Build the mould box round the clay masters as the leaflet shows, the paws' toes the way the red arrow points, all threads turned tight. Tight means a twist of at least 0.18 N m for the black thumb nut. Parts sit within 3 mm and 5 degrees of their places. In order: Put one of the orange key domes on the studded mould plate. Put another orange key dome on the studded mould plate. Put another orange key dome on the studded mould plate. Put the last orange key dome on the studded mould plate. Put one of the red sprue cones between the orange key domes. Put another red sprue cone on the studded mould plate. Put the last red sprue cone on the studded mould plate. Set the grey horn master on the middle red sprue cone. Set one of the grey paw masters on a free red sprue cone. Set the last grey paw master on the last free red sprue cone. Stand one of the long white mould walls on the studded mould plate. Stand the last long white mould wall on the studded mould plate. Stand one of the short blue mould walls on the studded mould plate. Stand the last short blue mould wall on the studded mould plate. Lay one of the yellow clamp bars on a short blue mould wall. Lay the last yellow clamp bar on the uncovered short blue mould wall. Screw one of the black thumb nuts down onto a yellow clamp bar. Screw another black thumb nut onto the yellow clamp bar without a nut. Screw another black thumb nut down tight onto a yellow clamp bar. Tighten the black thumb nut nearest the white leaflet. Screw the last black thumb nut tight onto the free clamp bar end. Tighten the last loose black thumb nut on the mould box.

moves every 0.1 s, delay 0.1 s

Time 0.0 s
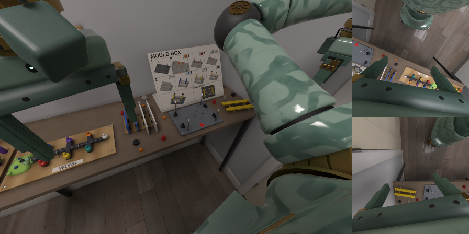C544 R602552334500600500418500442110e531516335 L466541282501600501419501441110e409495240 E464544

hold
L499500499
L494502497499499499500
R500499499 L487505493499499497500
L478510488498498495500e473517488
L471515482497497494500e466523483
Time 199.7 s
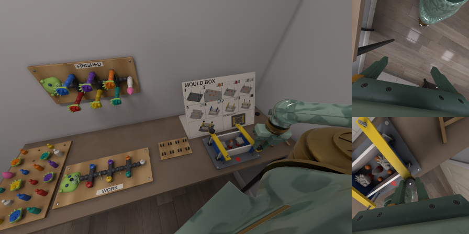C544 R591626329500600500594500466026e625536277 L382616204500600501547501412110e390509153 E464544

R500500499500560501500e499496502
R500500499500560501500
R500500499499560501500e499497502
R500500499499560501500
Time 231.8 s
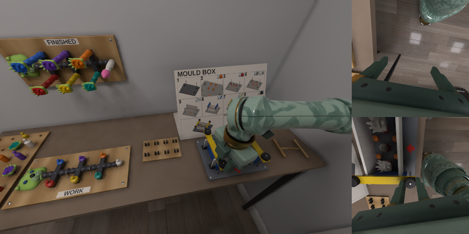C543 R538602302500600501531501405027e610550299 L383615238500600501511501401110e377495207 E486543

R500500498499561500500
R500500498499561500500
R500500498499561500500e499495501
R500500498499561501500
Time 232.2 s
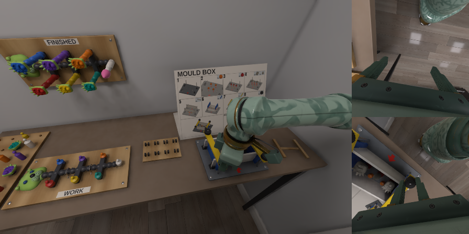C543 R538602302501600501436501424027e609546300 L383615238500600501511501401110e377495207 E486543

R500500498499561501500
R500500498499561500500
R500500498499560500500
R500500498499556501500
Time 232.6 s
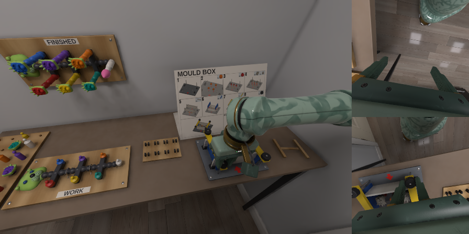C543 R538602302501600501400501503027e609542300 L383615238500600501511501401110e377495207 E486543

R500500498500536501500
R500500498500514500500
hold
hold
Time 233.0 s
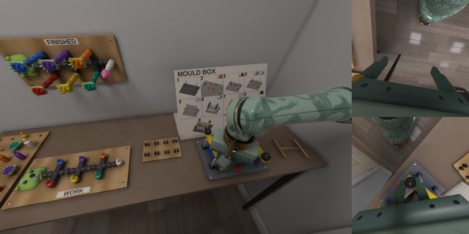C543 R538602302501600501410500544027e609541300 L383615238500600501511501401110e377495207 E486543

R500499499500500500500
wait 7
R500500499500496500510
R500500499499476500500
R500500499500454501500
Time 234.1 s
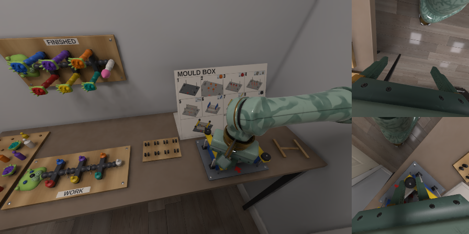C543 R538602302501600501409500541037e609541300 L383615238500600501511501401110e377495207 E486543

R500500499500443501500
R500500500500441500500
R500500500501441500500
R500500499501441500500
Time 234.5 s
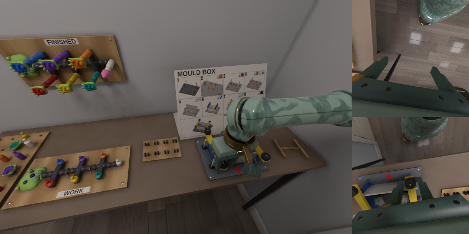C543 R538602301500600500406500465037e610544300 L383615238500600501511501401110e377495207 E486543

R501500499500440500500
R500500500500440500500
R500499500500441500500
R500499500500441501500
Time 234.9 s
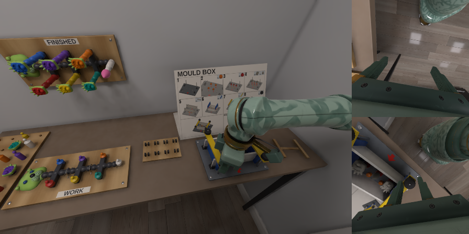C543 R538602301500600500469500405037e610548299 L383615238500600501511501401110e377495207 E486543

R500500500500440501500
R500500499501440500500
R500500499501441500500
R500500500501441500500
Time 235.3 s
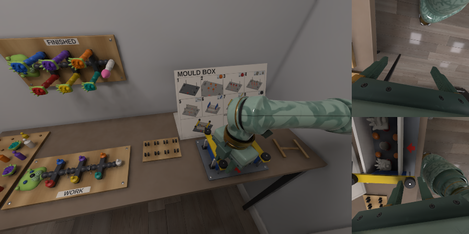C543 R537602301500600500564500423037e609552299 L383615238500600501511501401110e377495207 E486543

R500500500500440501500e499513498
R501499499500440501500
R501500500501441500500
R500500500501441500500
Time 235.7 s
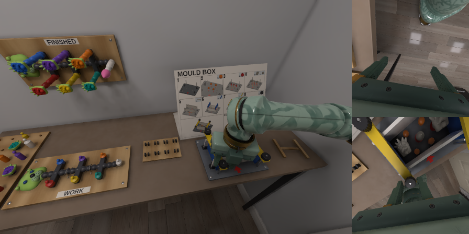C543 R538602301500600499600500491037e609556298 L383615238500600501511501401110e377495207 E486543

R500500499500441500500
R500500499500441501500
R500499500501440501500e497515497
R500499500501440501500
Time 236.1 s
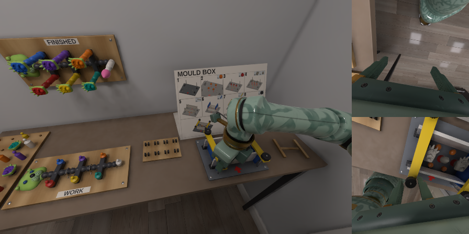C543 R538602301500600500561500579037e608562298 L383615238500600501511501401110e377495207 E486543

R500500499500441500500
R500500500500449500463
R500500500500490500500
R500500500500535500500
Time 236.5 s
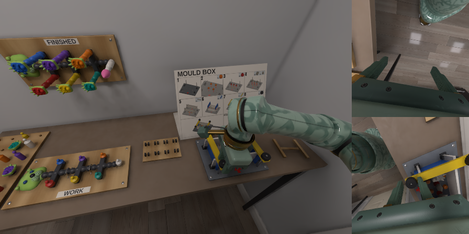C543 R538602302501600500490500600025e607565297 L383615238500600501511501401110e377495207 E486543

R500500498500556500500e503488502
R500500498500561500500
R500500498499561500500
R500500498499561500500
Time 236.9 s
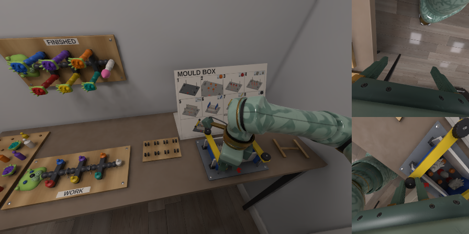C543 R538602302500600501555499583025e608561298 L383615238500600501511501401110e377495207 E486543

R500500498499561500500
R500500498499561500500
R500500498499561500500e501492501
R500500498499561500500
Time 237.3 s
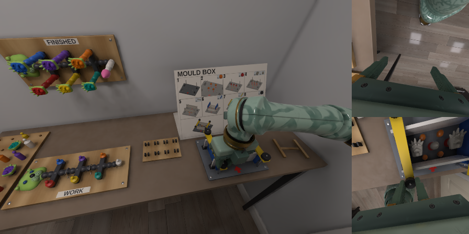C543 R538602302500600501600500509025e609556299 L383615238500600501511501401110e377495207 E486543

R500500498499562500500
R500500498499562500500
R499500498499561500500
R499500498499561501500
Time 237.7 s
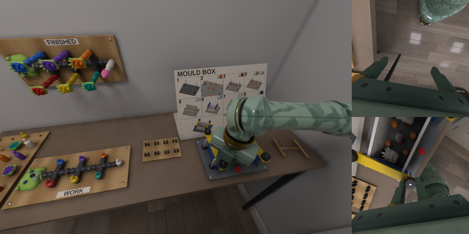C543 R538602302501600501560500420025e609551299 L383615238500600501511501401110e377495207 E486543

R499500498499561501500
R499500498499561500500
R499500498499561500500
R499500498499561500500
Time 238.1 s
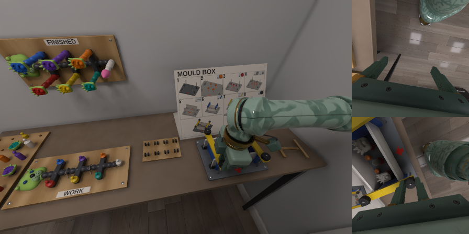C543 R538602302500600501487501401025e609548300 L383615238500600501511501401110e377495207 E486543

R499500498499561501500
R499500499499561501500
R500500499499561500500
R500500499499561500500
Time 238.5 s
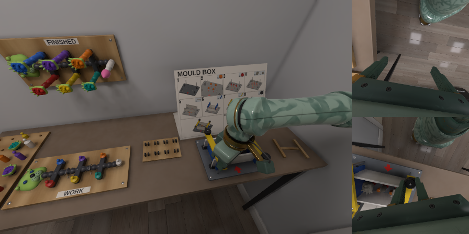C543 R538602302501600501409501459025e609543300 L383615238500600501511501401110e377495207 E486543

R500500499500561501500
R500500499500556500500
R500500499500535500500
hold
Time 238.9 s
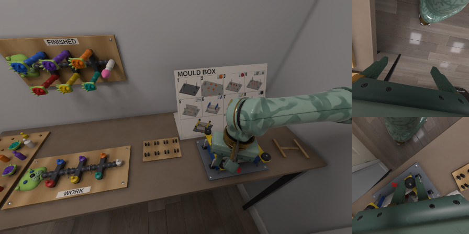C543 R538602302501600501408500540025e609540300 L383615238500600501511501401110e377495207 E486543

hold
hold
R500500499500475500512
R500500499500451501500
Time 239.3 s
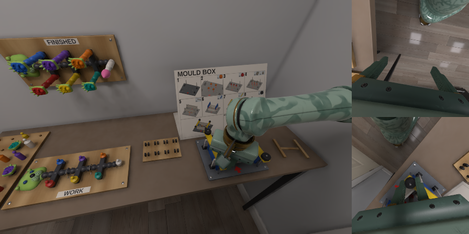C543 R538602302501600501410500544025e609540300 L383615238500600501511501401110e377495207 E486543

R500500499500441501500e501511498
R500500500501441500500
R500500500501441500500
R500499500500441500500
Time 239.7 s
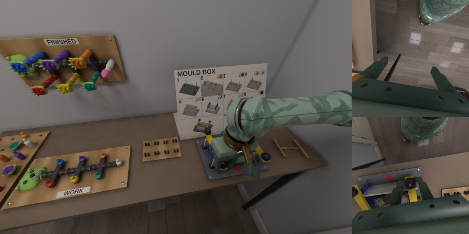C543 R538602301500600501406500466037e610544300 L383615238500600501511501401110e377495207 E486543

R500499500500441500500
R500500500500441500500
R500500499500441500500
R500500499500441501500
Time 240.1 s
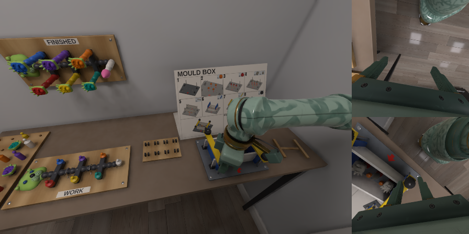C543 R538602301500600500467500406037e610547299 L383615238500600501511501401110e377495207 E486543

R500500500501441501500
R501500500501441500500
R500500499501441500500
R500500499500441500500
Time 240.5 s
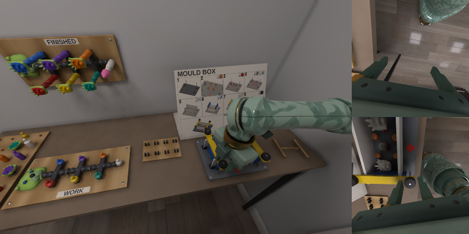C543 R538602301500600500552500415037e610551299 L383615238500600501511501401110e377495207 E486543

R500500500500441500500e498512499
R500499500500441501500
R500499499501441501500
R500500500501442500500
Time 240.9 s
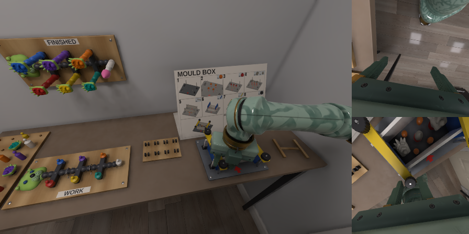C543 R537602301500600499600500498037e609556298 L383615238500600501511501401110e377495207 E486543

R500500500501442500500
R500500500500441501500
R501500499500441500500e498514498
R501500499501441500500
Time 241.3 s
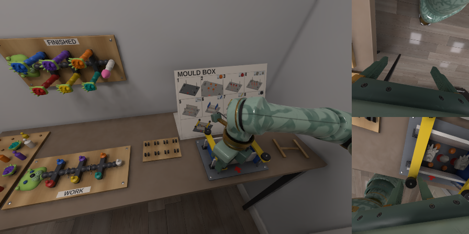C543 R537602302500600500565500576037e608561298 L383615238500600501511501401110e377495207 E486543

R500500500501441501500
R500499500500449501463
R500500499500490500500
R500500498499534500500e501494501
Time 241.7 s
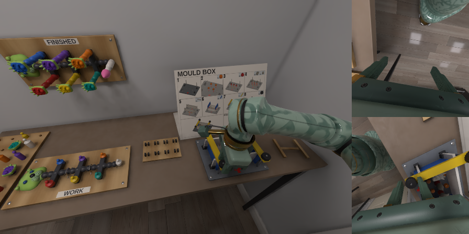C543 R538602302500600501495499600025e607565297 L383615238500600501511501401110e377495207 E486543

R500500498499554500500
R500500498499558500500
R500500498499559500500
R500500498499559500500
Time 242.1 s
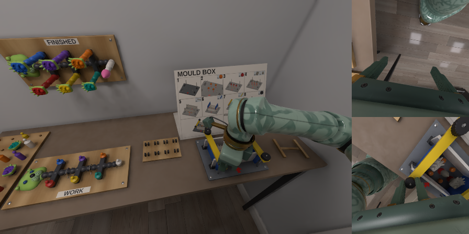C543 R538602302500600501557499582025e608561297 L383615238500600501511501401110e377495207 E486543

R500500498499559500500
R500500498499559500500
R500500498499559500500
R500500498499559500500
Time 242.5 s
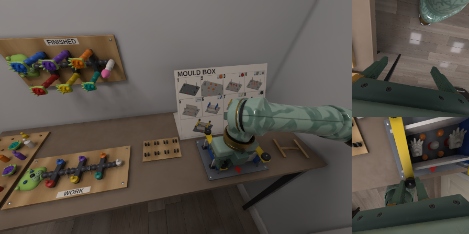C543 R538602302500600501600499509025e609556298 L383615238500600501511501401110e377495207 E486543

R500500498499559501500
R500500498499559501500
R500500498499559501500e501495500
R500500498499559501500
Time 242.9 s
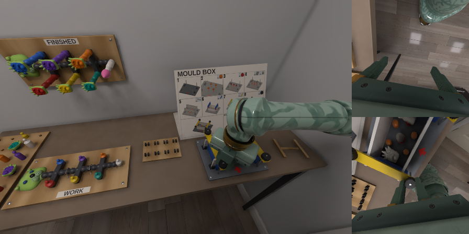C543 R538602302501600501571500430025e609552299 L383615238500600501511501401110e377495207 E486543

R500500498499559501500
R500500498500559500500
R500500498500559500500
R500500498499559500500
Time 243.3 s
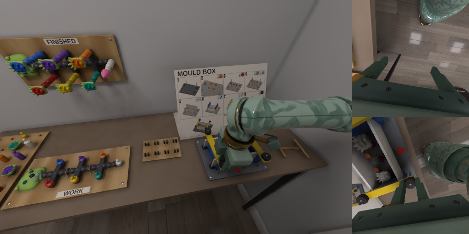C543 R538602302500600501492501400025e610548299 L383615238500600501511501401110e377495207 E486543

R500500498499558500500
R500500498500558500500
R500500498500559500500
R500500498499555500500
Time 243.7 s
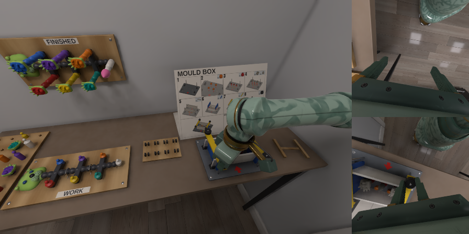C543 R538602302501600501419501441025e609545300 L383615238500600501511501401110e377495207 E486543

R500500498499535500500
R499500499500514501500
hold
hold
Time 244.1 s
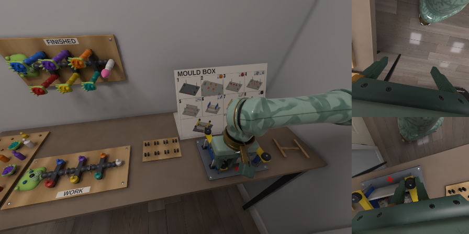C543 R538602301500600500401500489025e609543300 L383615238500600501511501401110e377495207 E486543

R500500500500501500515
hold
hold
hold
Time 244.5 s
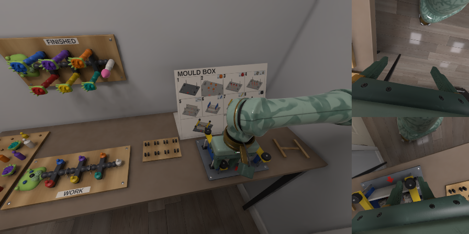C543 R538602301501600500400501490040e609543300 L383615238500600501511501401110e377495207 E486543

R500498500500496500500
R500492500500477500500
R500486500500456500500
R499485503500446501500
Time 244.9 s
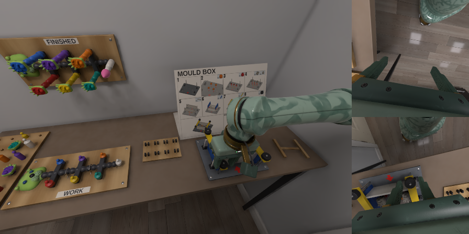C543 R538600301500600500406501467040e610542300 L383615238500600501511501401110e377495207 E486543

R498488508500444501500
R498493513500444500500
R497498517501444500500
R497500519501443500500
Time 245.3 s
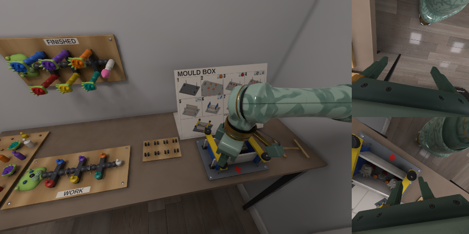C543 R537596305500600500452500412040e609543300 L383615238500600501511501401110e377495207 E486543

R497500520501443500500e493515504
R496500521500444500500
R496500522500444500500
R496500522501444501500
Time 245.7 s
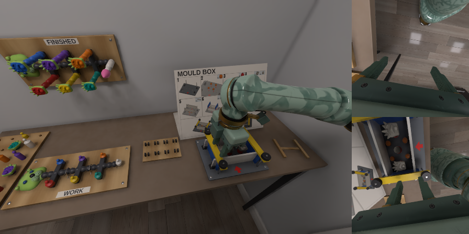C543 R535596314500600499534499406040e606549302 L383615238500600501511501401110e377495207 E486543

R496500523501444501500
R496500522501444501500
R496500522501444500500
R496500521501444500500e485518505
